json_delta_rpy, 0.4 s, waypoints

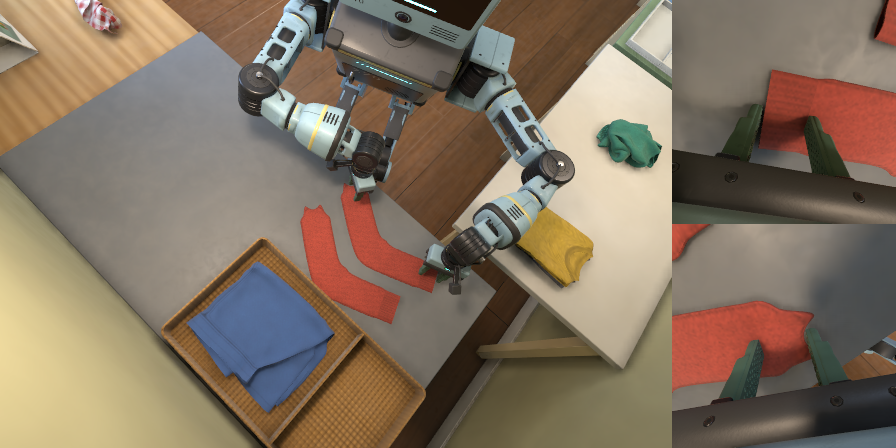R 451 46 15, 4 4 -100, -83 -56 -6, 45. L 613 333 15, 14 -5 -99, -3 -100 4, 45. Base. Camera 981 25 1041, -37 0 -93, -34 93 14

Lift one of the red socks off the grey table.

{"right": {"position": {"x": 3.1, "y": 2.0, "z": -2.1}, "grip": 0.29}, "left": {"position": {"x": 0.1, "y": -4.2, "z": -0.3}, "grip": 0.27}}
